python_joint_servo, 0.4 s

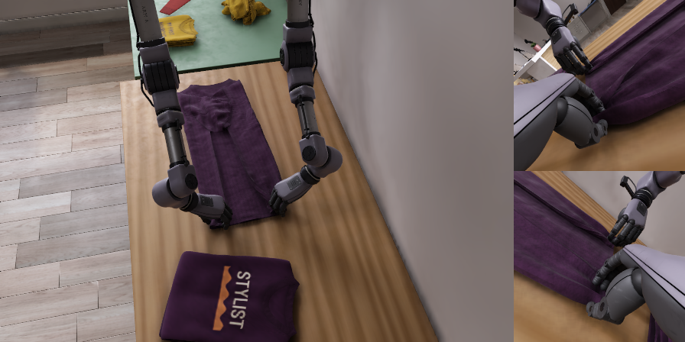R joints 22 -5 41 42 -70 -107, 425 -97 17, 0 10 -99, -3 99 10, 28, tips 15 24 124, 22 67 125, 5 67 125, -13 67 122, -33 70 110. L joints 13 -2 56 44 -68 -99, 408 119 15, 2 -10 -99, -13 99 -11, 8, tips 16 -41 120, 22 -61 123, 5 -66 124, -12 -65 121, -32 -66 109. Torso joints 689. Base. Camera 1423 -153 1370, -65 12 -75, 19 98 0
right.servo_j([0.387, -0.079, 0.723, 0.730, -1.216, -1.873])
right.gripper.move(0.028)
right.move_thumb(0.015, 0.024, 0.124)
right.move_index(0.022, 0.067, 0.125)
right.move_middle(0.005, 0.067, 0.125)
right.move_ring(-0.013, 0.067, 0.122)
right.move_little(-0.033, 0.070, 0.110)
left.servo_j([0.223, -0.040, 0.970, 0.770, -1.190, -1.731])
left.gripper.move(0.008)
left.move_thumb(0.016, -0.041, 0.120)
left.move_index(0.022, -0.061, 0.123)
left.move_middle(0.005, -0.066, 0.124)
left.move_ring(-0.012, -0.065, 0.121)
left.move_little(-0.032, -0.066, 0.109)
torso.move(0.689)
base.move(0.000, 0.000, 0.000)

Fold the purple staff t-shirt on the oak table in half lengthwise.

right.servo_j([0.390, -0.088, 0.711, 0.726, -1.206, -1.873])
right.gripper.move(0.016)
right.move_thumb(0.015, 0.030, 0.124)
right.move_index(0.022, 0.059, 0.125)
right.move_middle(0.005, 0.060, 0.125)
right.move_ring(-0.012, 0.059, 0.122)
right.move_little(-0.031, 0.062, 0.110)
left.servo_j([0.227, -0.052, 0.956, 0.758, -1.178, -1.730])
left.gripper.move(0.000)
left.move_thumb(0.017, -0.048, 0.118)
left.move_index(0.022, -0.055, 0.122)
left.move_middle(0.005, -0.060, 0.124)
left.move_ring(-0.012, -0.061, 0.121)
left.move_little(-0.031, -0.062, 0.109)
